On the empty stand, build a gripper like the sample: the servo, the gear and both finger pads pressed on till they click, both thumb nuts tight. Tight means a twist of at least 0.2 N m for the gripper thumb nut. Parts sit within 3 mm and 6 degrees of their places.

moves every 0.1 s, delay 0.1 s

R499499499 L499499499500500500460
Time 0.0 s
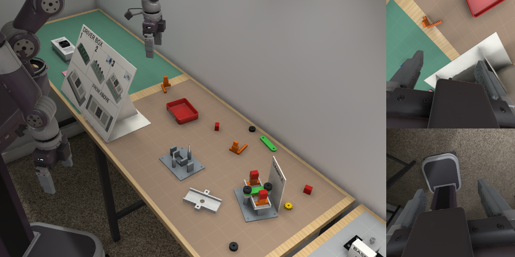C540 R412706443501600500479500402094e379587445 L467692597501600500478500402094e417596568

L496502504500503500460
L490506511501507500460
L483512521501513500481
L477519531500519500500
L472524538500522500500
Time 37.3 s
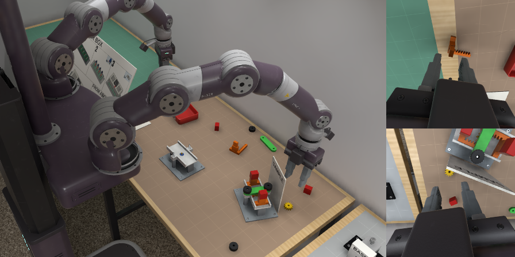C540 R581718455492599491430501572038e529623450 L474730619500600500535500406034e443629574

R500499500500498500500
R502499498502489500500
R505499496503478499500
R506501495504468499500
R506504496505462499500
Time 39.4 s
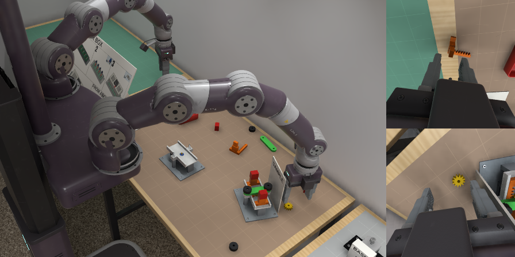C540 R585739454500600500402500478068e533637447 L474730619500600500535500406034e443629574

R499515499
R499512499
R499507500
R499503500
hold
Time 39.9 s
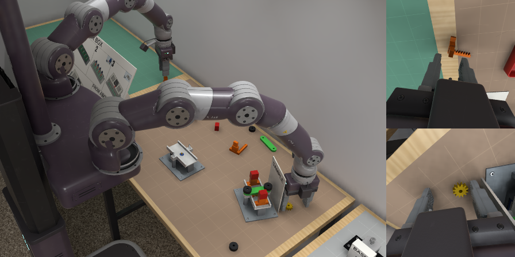C540 R585746454500600500402500478068e533642447 L474730619500600500535500406034e443629574

hold
R499499500500500500460
R499499500500500500460
R499499499500500499460
R498499499500500500472
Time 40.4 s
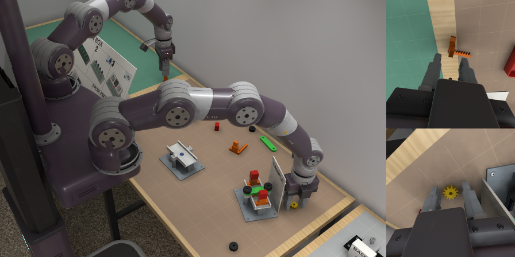C540 R585746454500600500402500478026e533642447 L474730619500600500535500406034e443629574

hold
R499499500
hold
hold
R499488500500500499500
R499477500
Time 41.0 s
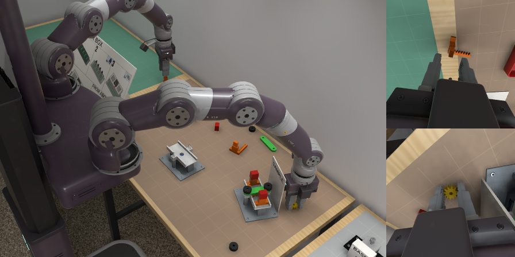C540 R585746454500600500402500478026e533641447 L474730619500600500535500406034e443629574

R500468500
R499463499
R498455499
R497449499
R492444499500498501500
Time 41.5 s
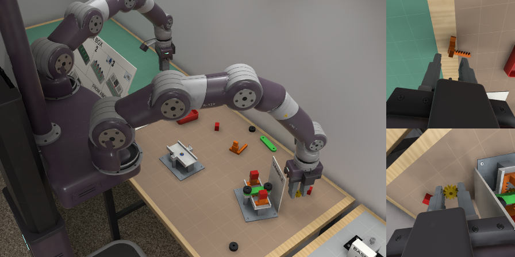C540 R585726453501600500402501478026e529624446 L474730619500600500535500406034e443629574

R486440498500496501500
R477441496500494501500
R468446495500492501500
R459452495500489501500
R451459495500486501500
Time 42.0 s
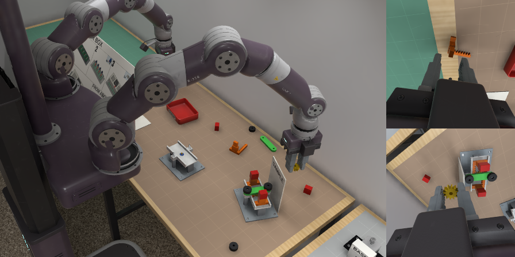C540 R573697452502600500405502468026e513598444 L474730619500600500535500406034e443629574

R445468496500483502500
R440476497499482502500
R438484499499480502500
R437491502500478502500
R437499506500476502500
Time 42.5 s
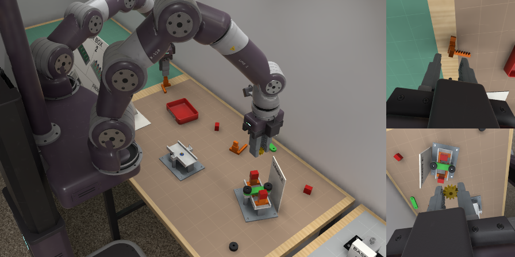C540 R543684450502600500421501438026e487580442 L474730619500600500535500406034e443629574

R438505510500474501500
R440512515500472501500
R443518521501471502500
R449524527501471502500
R457529533501470501500
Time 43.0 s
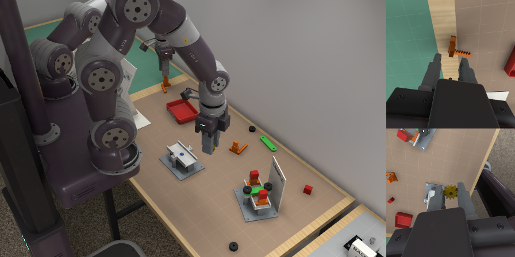C540 R512690459501600500461500408026e473577444 L474730619500600500535500406034e443629574

R465533538501470501500
R472535542501471501500
R480537545502473501500
R486538546502474501500
R492538546502476501500
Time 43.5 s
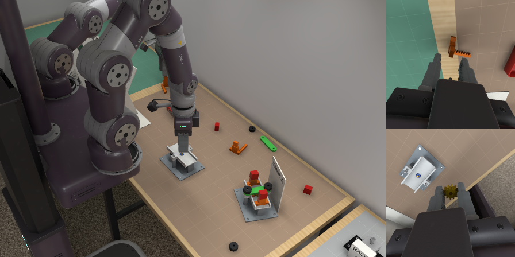C540 R497709481500600499513499401026e481588466 L474730619500600500535500406034e443629574

R497538544502479500500
R499537533502485500500
R500534520502491500500
R500526509502495500500
R500517502501498500500
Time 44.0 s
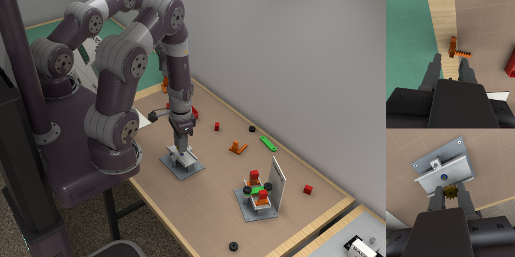C540 R495728498500600500540500408026e486605484 L474730619500600500535500406034e443629574

R500509499
hold
hold
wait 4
R500499498
hold
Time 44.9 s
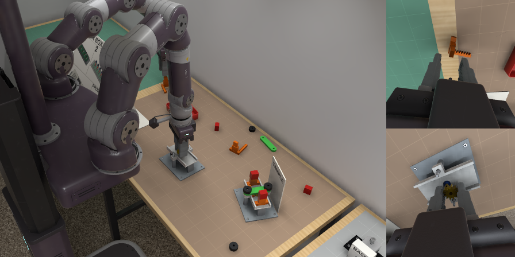C540 R496732499500600501541501409026e487607485 L474730619500600500535500406034e443629574

hold
hold
R500501503499500499500
R501501506
R500501505
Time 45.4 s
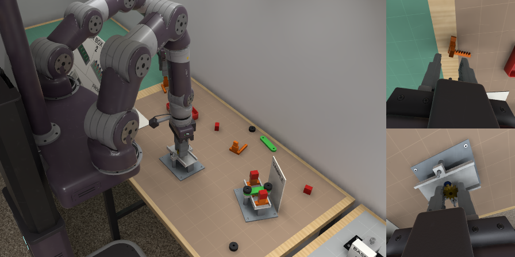C540 R496732500501600499541499409026e487607486 L474730619500600500535500406034e443629574

R499501501
R499502499
R500503498
R500503498
R500503499
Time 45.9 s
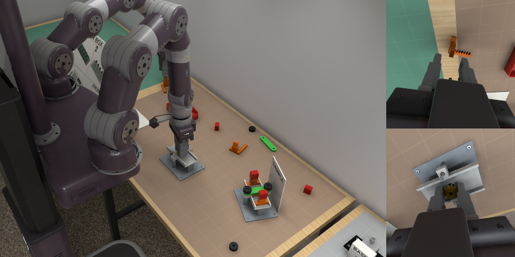C540 R496733500500600500541499409026e487609487 L474730619500600500535500406034e443629574

hold
R500502499
hold
hold
hold
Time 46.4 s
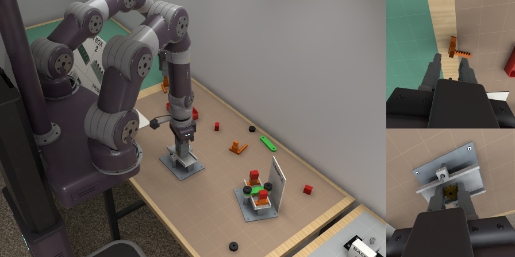C540 R496734501501600500541500409026e487609487 L474730619500600500535500406034e443629574

hold
R499501498
R499502498
R499503498
R499503499
R499503498
hold
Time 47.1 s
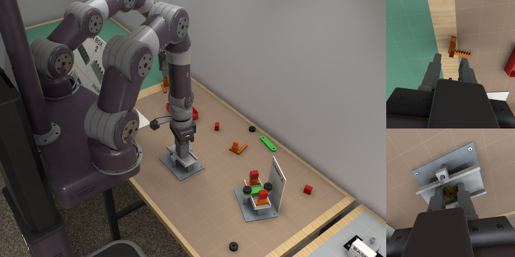C540 R496735501501600500541500409026e487610488 L474730619500600500535500406034e443629574

hold
hold
R498504498
hold
R498505498
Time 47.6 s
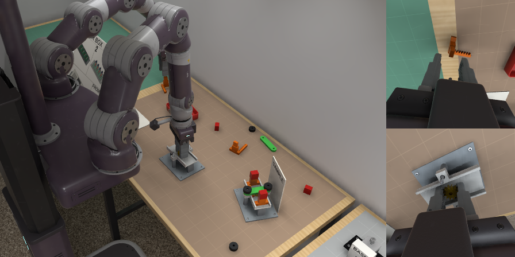C540 R496735501501600500541500409026e487610488 L474730619500600500535500406034e443629574

hold
hold
R498502498
R498500498
R498499498
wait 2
